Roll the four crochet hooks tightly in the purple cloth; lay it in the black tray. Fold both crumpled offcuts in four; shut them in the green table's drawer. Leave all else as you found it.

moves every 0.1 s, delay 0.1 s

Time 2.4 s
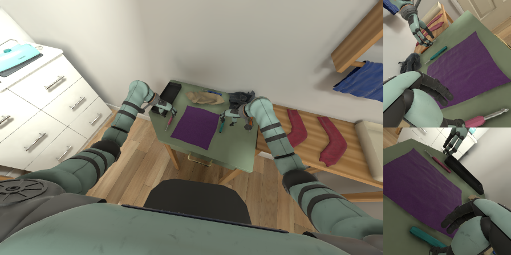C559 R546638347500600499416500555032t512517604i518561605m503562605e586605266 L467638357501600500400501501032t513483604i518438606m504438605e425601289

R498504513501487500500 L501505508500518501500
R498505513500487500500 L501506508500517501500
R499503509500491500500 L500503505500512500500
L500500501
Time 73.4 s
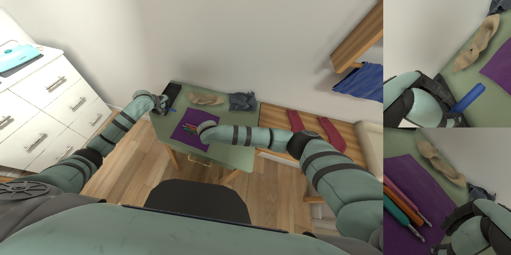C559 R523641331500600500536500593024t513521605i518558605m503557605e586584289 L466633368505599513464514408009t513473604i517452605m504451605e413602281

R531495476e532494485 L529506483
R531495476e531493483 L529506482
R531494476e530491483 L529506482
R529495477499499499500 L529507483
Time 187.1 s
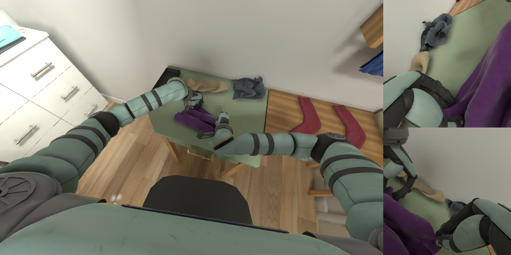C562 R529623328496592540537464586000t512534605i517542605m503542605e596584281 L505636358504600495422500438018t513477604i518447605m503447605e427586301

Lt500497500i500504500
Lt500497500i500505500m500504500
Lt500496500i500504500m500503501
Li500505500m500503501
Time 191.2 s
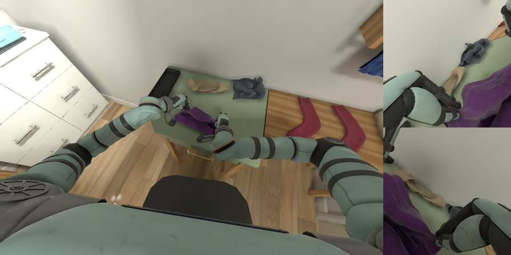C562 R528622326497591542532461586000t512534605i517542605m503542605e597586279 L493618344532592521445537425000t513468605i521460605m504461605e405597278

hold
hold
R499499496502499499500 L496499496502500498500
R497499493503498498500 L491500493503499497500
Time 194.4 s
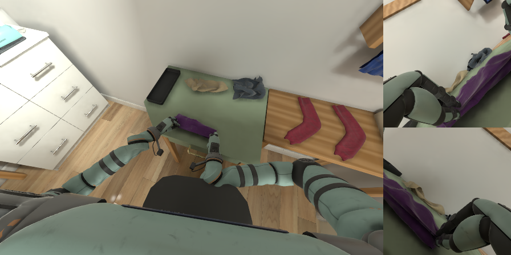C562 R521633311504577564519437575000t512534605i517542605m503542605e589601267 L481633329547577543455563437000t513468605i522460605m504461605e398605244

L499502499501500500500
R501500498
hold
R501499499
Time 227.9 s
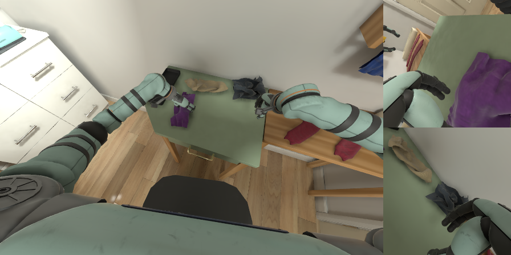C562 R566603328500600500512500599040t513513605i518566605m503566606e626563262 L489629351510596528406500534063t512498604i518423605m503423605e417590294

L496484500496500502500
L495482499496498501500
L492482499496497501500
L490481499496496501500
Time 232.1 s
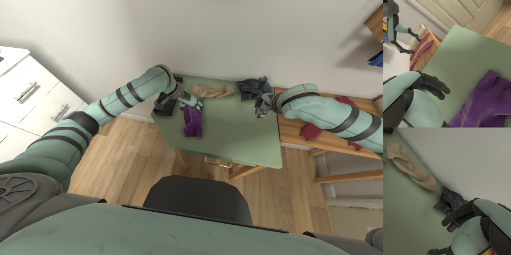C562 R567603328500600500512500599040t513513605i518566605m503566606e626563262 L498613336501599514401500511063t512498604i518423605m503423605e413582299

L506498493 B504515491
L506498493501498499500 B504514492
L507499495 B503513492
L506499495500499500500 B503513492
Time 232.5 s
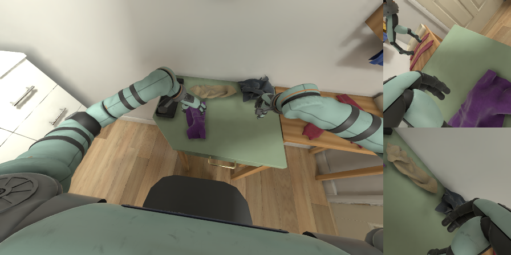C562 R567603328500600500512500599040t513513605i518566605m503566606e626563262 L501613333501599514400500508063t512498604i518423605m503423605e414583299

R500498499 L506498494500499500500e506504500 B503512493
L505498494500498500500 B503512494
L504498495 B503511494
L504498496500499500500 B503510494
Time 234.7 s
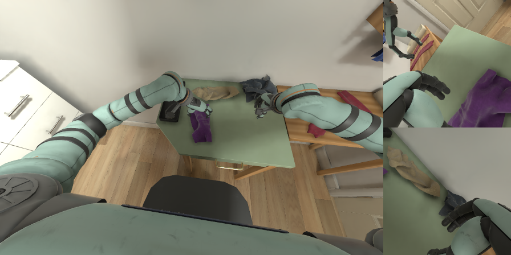C562 R565604328500600500508500600040t513513605i518565605m503565606e625563262 L506613330502599514400501504061t512498604i518424605m503424605e417585299

R481499494496485500500t500505500i500495500m500495500 L492499513501502495500i500511500m500512500
R481499495497486500500t500504500i500496500 L493499513501502495500t500490500i500512500m500512500
R482499495497486499500t500504499i500497499m500498499 L493498512501501496500t500499500i500502500m500501500
R482499494497485499500t500501500i500498500m500499500 L493498512500501496500t501495499i500504499m500502499
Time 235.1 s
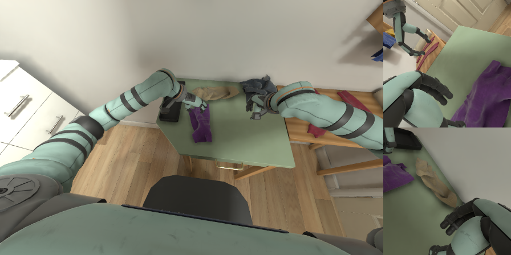C562 R557604325502600495486505599028t513519605i518559605m503559606e624564265 L503613336509598515401508507034t512484604i518437606m503437605e415586297

R481499494497486500500t500503499i500497499m500498499 L492499512501501495500t500498500i500504500m500503500
R481499494497486500500t500509498i500494499m500496499 L492499512501502495500t500496500i500504500
R481499494497485500500t500501500i500499500m500499500 L493499512501502495500t500498500m500501500
R482499495497486499500t500498501i500502501m500501501 L494500510500501495500t500499500m500501500
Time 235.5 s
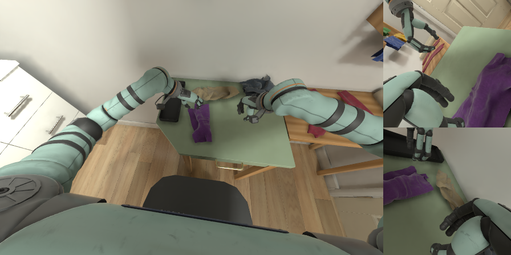C562 R549604323505600491465510593020t513523604i518555604m503556605e621564269 L500613342516597516402515509027t513481604i518442605m503441605e414587295

R482499495497486499500 L494502507500500494500t500498500i500502500m500502500
R479501494497485498500 L494504506500500493500t500494499i500505499m500503499
R475504494497485497500i500501500 L494504506500500493500t500499500i499500500m500501500
R473505494497485497500 L494503506500500494500t500501500i500498500
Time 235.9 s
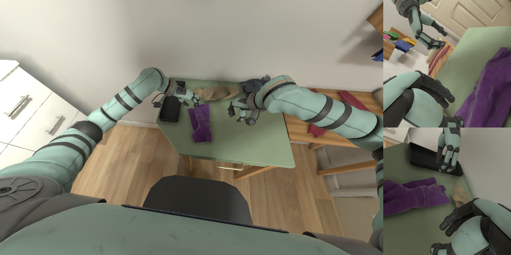C562 R541604321509599488445515582023t513522604i518557605m503557605e616565274 L498614346525596515403524510022t513478604i518444605m503443605e413589293

R473505494497485497500 L493504507500500494500
R473505494497485497500 L493504507500500493500
R473505493497485497500 L494504506500500493500
R474505493497485496500 L495504506500501493500
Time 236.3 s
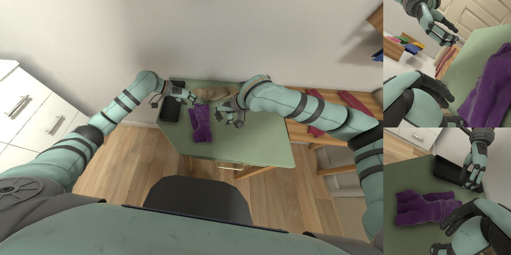C562 R530607318517598486429522567023t513521605i518558605m503557606e608567282 L495616349535592515406534510023t513478604i518442605m503443605e414592291

R474505494497485496500 L495503506500501493500
R474505494497485497500 L494503506500500494500
R474505494497485497500e473507513 L495503505500500494500
R474505493497485497500 L497502503
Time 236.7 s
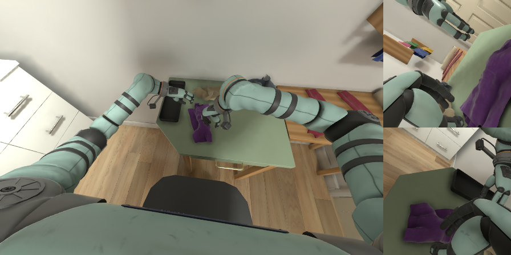C562 R519610316526596487417529548023t513521605i518558605m503557606e597568290 L493618352545588514411543511024t513479604i518442605m503443605e415594289

R475506494498485497500 L499500501500500499500
R481508495499487496500
R487509497499489496500
R490510498499490496500
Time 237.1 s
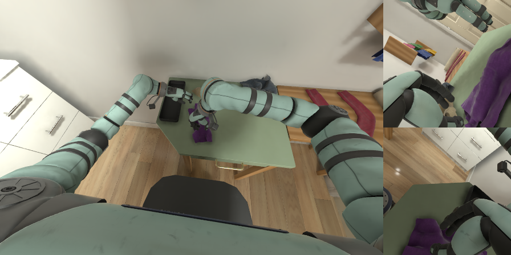C562 R509614313534593490411536527023t513521605i518558605m503557606e585570294 L492619353548587514412547511024t513479604i518442605m503443605e416595289

R490510498500490496500
R490510497500490496500
R490510497500490496500
R490510498500490496500
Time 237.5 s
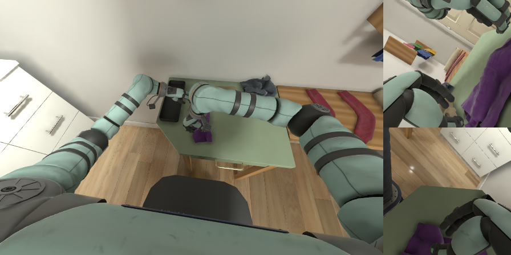C562 R504619313542591495410542513023t513521605i518558605m503557606e577571296 L492619353548587514412546511024t513479604i518442605m503443605e416595289

R490510498499489496500
R490510497499489496500
R491509497500490496500
R495505498500494497500
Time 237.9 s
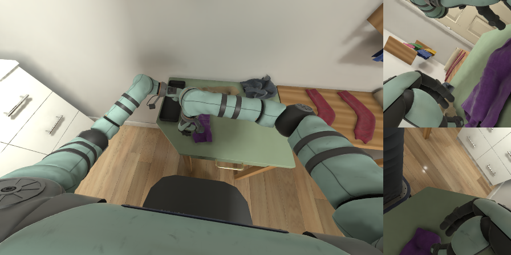C562 R500624313548588501412548498023t513521605i518558605m503557606e569572297 L492619353548587514412546511024t513479604i518442605m503443605e416595289

hold
hold
hold
hold
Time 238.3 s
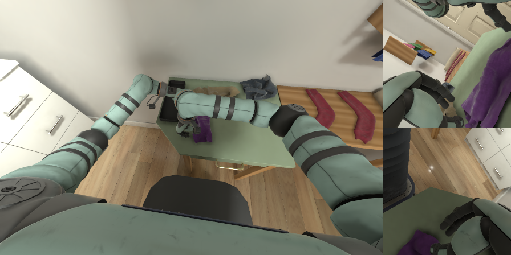C562 R498625312550586504414550493023t513521605i518558605m503557606e567573297 L492619353548587514412546511024t513479604i518442605m503443605e416595289

hold
L501498499
L502498499
hold
hold
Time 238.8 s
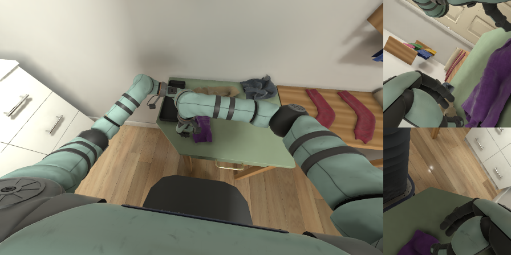C562 R498625312550587504414550493023t513521605i518558605m503557606e567573297 L493619353548587514412546511024t513479604i518442605m503443605e416595289

hold
R501505500
R501511501
R501513502
R501512502
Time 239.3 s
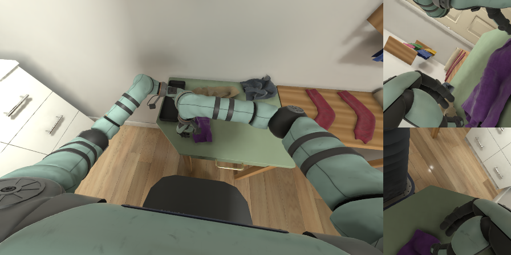C562 R498628313550586503414550493023t513521605i518558605m503557606e566574296 L493619353548587514412546511024t513479604i518442605m503443605e416595289

R501508500
R501504499
R502503499
R503503498
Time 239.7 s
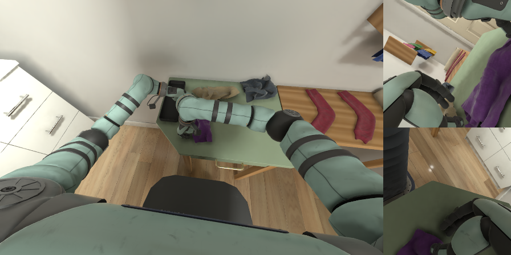C562 R499632314550586503414550493023t513521605i518558605m503557606e566577295 L493619353548587514412546511024t513479604i518442605m503443605e416595289

R505501499
R508499500
R509498500
R510498499
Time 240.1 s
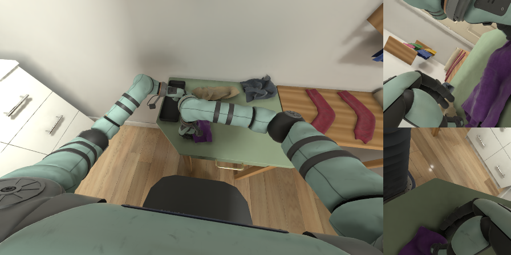C562 R501634314550587504414550493023t513521605i518558605m503557606e568577295 L493619353548587514412547511024t513479604i518442605m503443605e416595289

R510499499
R509499500
hold
R502498499
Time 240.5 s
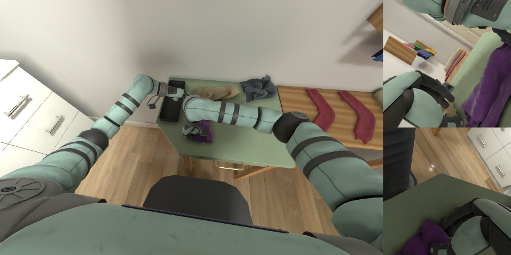C562 R504634314550587504414550493023t513521605i518558605m503557606e571577294 L493619353548587514412546511024t513479604i518442605m503443605e416595289

hold
hold
Rt500503500i500497500m500497500
Rt500506500i500495500m500494500
Ri500495500
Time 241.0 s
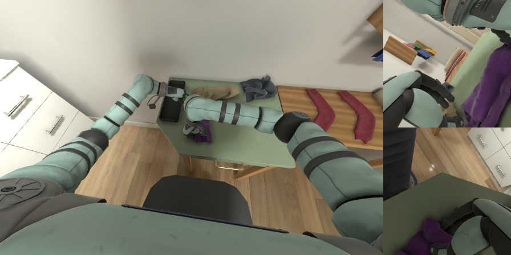C562 R505633314550587504414550493021t513523605i518556605m503556606e572577294 L493619353548587514412546511024t513479604i518442605m503443605e416595289

Rt500505500i500495500m500494500
Rt500505500i500495500m500494500
Rt500505500i500495500m500494500
Rt500505500i500495500m500494500
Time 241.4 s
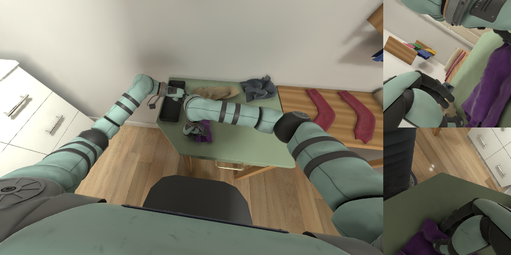C562 R505633314550587504414550493008t513529605i518550605m503548606e572577294 L493619353548587514412546511024t513479604i518442605m503443605e416595289

Rt500505500i500494500m500494500
Rt500505500i500494500m500494500
Rt499505500i500494499m500494499
Rt500506499i500493498
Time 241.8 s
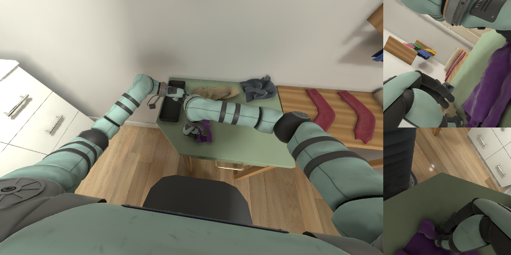C562 R505633314550587504414550493000t513533605i518545606m503541606e572577294 L493619353548587514412546511024t513479604i518442605m503443605e416595289

Rt500508499i500495498m500498499
Rt500508497i499494498m501497498
Rt501512496i498492497m501495498
Rt501516494i498488495m501494497
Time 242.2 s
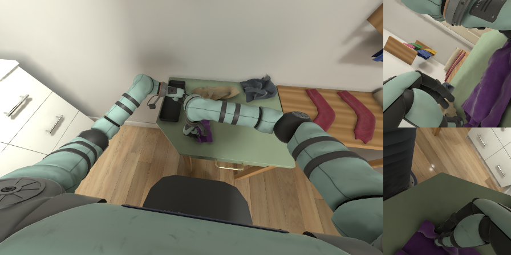C562 R505633314550587504414550493000t513534606i518544606m503540606e572577294 L493619353548587514412546511024t513479604i518442605m503443605e416595289

hold
Ri499489496
hold
hold
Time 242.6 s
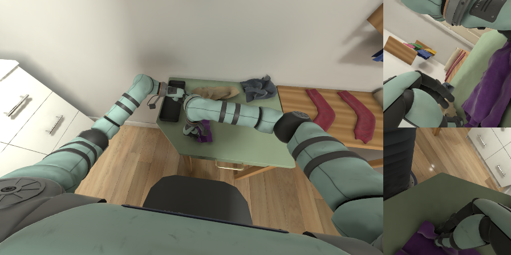C562 R505633314550587504414550493000t513534606i519543606m504540606e572577294 L493619353548587514412546511024t513479604i518442605m503443605e416595289

hold
hold
hold
hold
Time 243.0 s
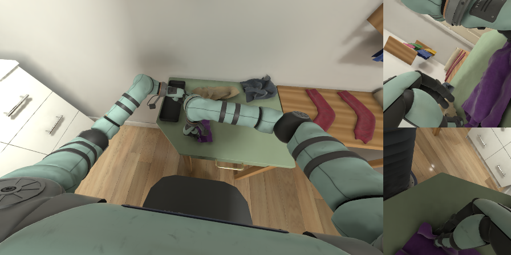C562 R505633314550587504414550493000t513533606i519543606m504540606e572577294 L493619353548587514412546511024t513479604i518442605m503443605e416595289

hold
hold
hold
Re500504498
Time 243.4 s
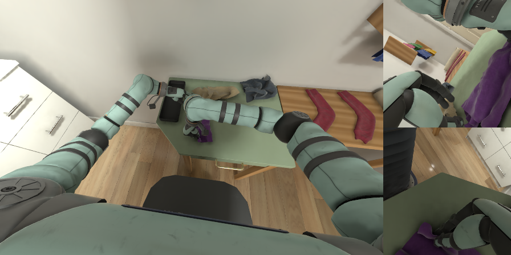C562 R505633314550587504414550493000t513533606i519543606m504540606e572577294 L493619353548587514412546511024t513479604i518442605m503443605e416595289

hold
hold
hold
R500495499500500502500
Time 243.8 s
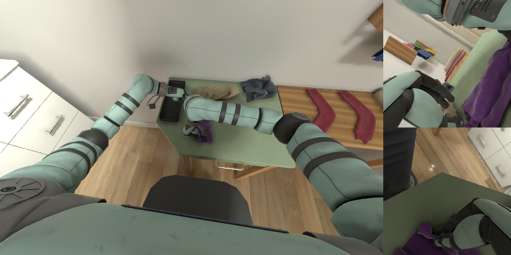C562 R505633314550587504414550493000t513533606i519543606m504540606e572578294 L493619353548587514412546511024t513479604i518442605m503443605e416595289

R500492500500500504500
R500491500500500505500
R501492499500500505500
R500492499500500505500
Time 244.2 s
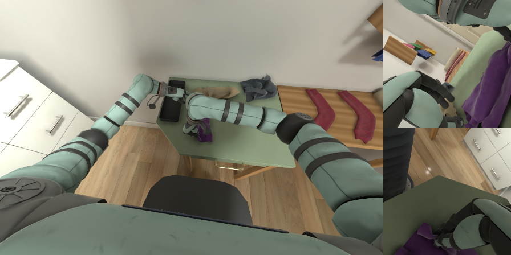C562 R504631314545589503411545493000t513533606i519543606m504540606e573578294 L493619353548587514412546511024t513479604i518442605m503443605e416595289

R500491500500500505500
R502490501500501505500
R504488502500501505500
R505487501500500506500
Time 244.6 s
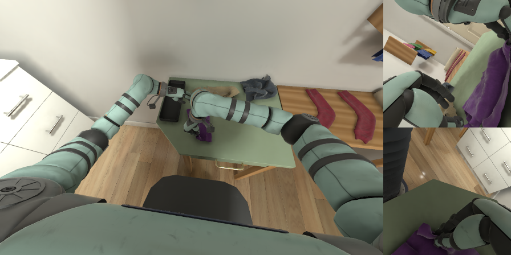C562 R504627315538592503408538494000t513533606i519543606m504539606e577578293 L493619353548587514412547511024t513479604i518442605m503443605e416595289

R505487502499501506500
R504487502499501506500
R504488502500501506500
R503492500
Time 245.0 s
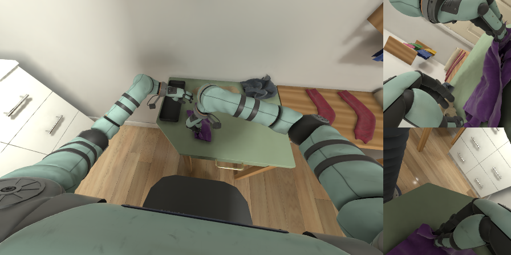C562 R506622316529596502405529494000t513533606i519543606m504539606e581577292 L493619353548587514412546511024t513479604i518442605m503443605e416595289

R501496499500500501500
hold
R500499499
hold
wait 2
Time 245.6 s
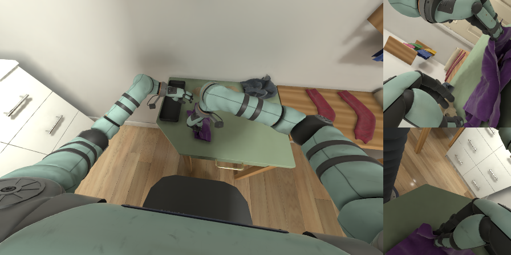C562 R506621316528596502404528494000t513533606i519543606m504539606e583577292 L493619353548587514412546511024t513479604i518442605m503443605e416595289

R500499498
hold
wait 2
R506495498500501503500 L499499496499499501500
R511492497500501506500 L498500494499497501500
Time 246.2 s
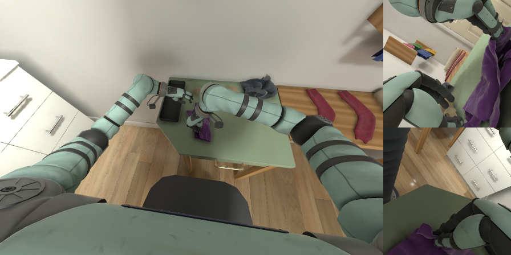C562 R506621316528596502404528494000t513533606i519543606m504539606e583577291 L493619353548587514412546511024t513479604i518442605m503443605e416595289

R513491496500501507500 L497501493499496501500
R513491496500501507500 L497501493499496501500
R513491496500501507500 L497501494499497501500
R513491496500501506500 L497502494499497501500
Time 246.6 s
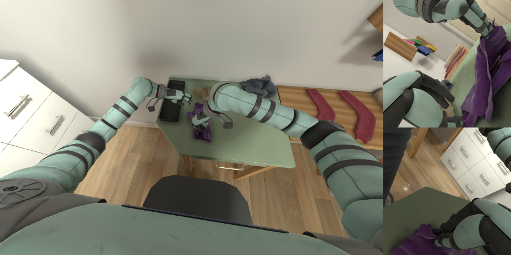C562 R510618315518598501402518496000t513533606i519542606m504539606e591578288 L491620351545588515411545505024t513479604i518442605m503443605e413596286

R512491497500501506500 L497502494499496501500
R511492497499501506500 L497500494499497501500
R507494497500501504500 L498500495499498501500
R503497498500500502500
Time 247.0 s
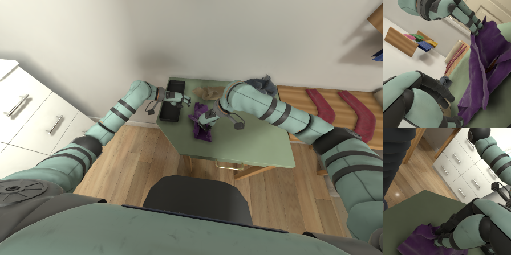C562 R515615314508600500400508498000t513533606i519542606m504539606e598579283 L490621349543589516410544500024t513479604i518442605m503443605e411597283

hold
hold
hold
hold
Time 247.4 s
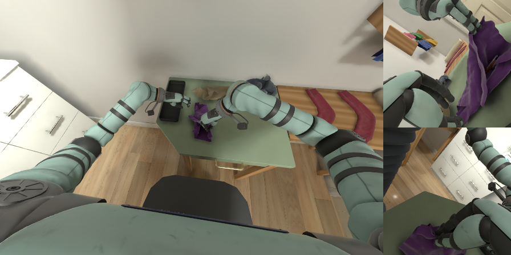C562 R516615314507600500400507498000t513533606i519542606m504539606e599579282 L490621348543589516410544499024t513479604i518442605m503443605e411597283

L504501493500496499500
L507504486499492498500
L507504483499490498500
L507504483499490497500
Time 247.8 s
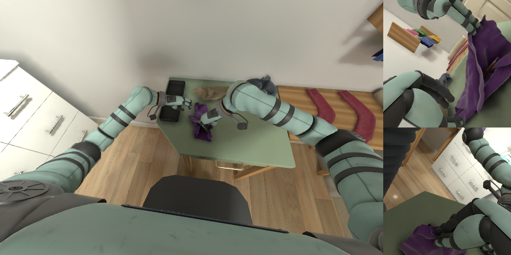C562 R516615314507600500400507498000t513533606i519542606m504539606e599579282 L491623345543588518411545492024t513479604i518442605m503443605e410599279

L507505484499490497500
L507505484499490497500
L508505483499490497500
L508505485499490497500
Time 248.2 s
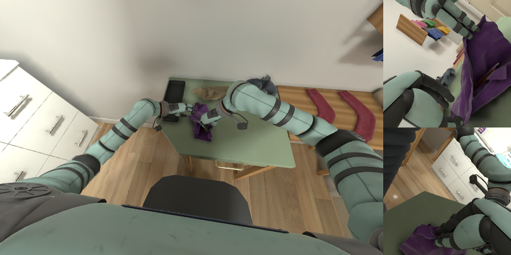C562 R516615314507600500400507498000t513533606i519542606m504539606e599579282 L495626338544587523416549477024t513479604i518442605m503443605e409604270

L504507491499492497500
L501509496499493497500
L499510499500493496500
L499509500500494496500
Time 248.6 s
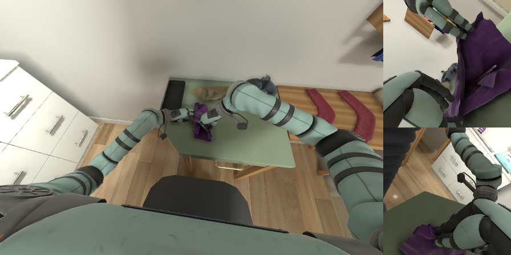C562 R516615314507600500400507498000t513533606i519542606m504539606e599579282 L496629335545585528422552466024t513479604i518442605m503443605e412609262

L504505502
L508501503500499499500
L510499504500499500500e512503503
L509499504e512503504
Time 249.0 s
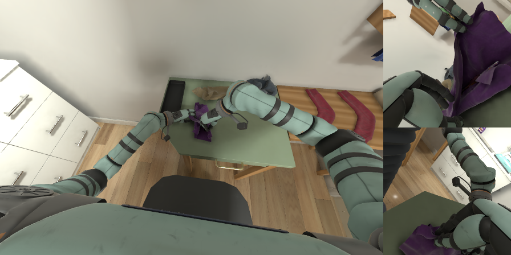C562 R516615314507600500400507498000t513533606i519542606m504539606e599579282 L498632337546584530425555463024t513479604i518442605m503443605e415611259

L506498502
R500499499
hold
hold
hold
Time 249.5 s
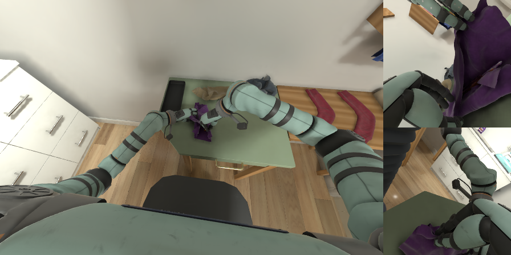C562 R516615314507600500400507498000t513533606i519542606m504539606e599579282 L500632338546584530425554463024t513479604i518442605m503443605e418612260

hold
Lt500496500i500505500m500505500
hold
Lt500496500i500505500m500505500
Lt500496500i500505500m500505500
Li500505500m500505500
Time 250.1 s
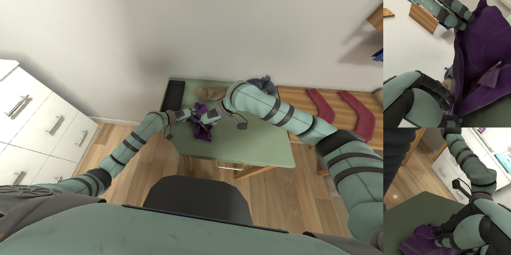C562 R516615314507600500400507498000t513533606i519542606m504539606e599579282 L500632338546584530425554463016t513475604i518447605m503447605e418612260

Lt500497500i500505500m500505500
Lt500496500i500505500m500505500
Lt500496500i500505500m500505500
Lt500496500i500506500m500506500
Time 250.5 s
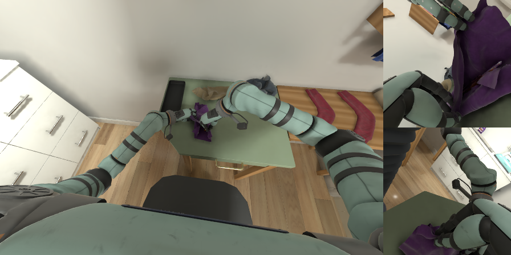C562 R516615314507600500400507498000t513533606i519542606m504539606e599579282 L500632338546584530425554463006t513471604i518452606m503453606e418612260

Lt500496500i500506499m500506499
Lt500496500i500506498m500506499
Lt500496500i500505498m500504500
Lt500494500
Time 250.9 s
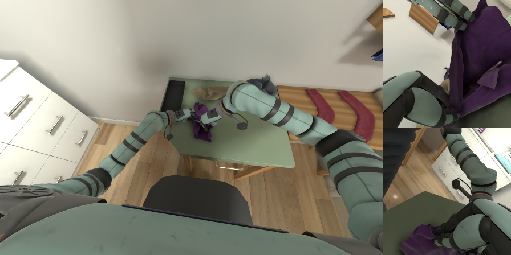C562 R516615314507600500400507498000t513533606i519542606m504539606e599579282 L500632338546584530425554463000t513468605i518458605m503460605e418612260

Lt500496499i499500500
Lt501492497i499504499m501504498
Lt501487495i498507497m501505497
Lt501485495i499509497m501506497
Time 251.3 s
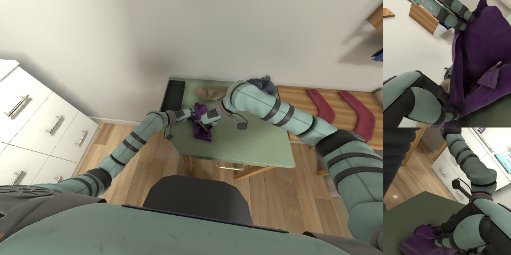C562 R516615314507600500400507498000t513533606i519542606m504539606e599579282 L500632338546584530425554463000t513468605i518458605m503460607e418612260

hold
L500498499
hold
hold
L500498499
hold
hold
hold
L500498499
hold
hold
L500498499
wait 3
